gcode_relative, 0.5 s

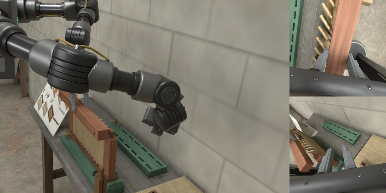R 586 -423 350, 18 80 -58, 87 -41 -28, 24. L 371 -110 293, 6 -25 -97, -97 -23 0, 44. Base. Camera 214 -1238 790, 34 87 -35, 94 -33 10

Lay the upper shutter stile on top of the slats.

T2 G91 G1 X33.2 Y8.0 Z19.6 A0.0 B0.0 C0.0 S30.4
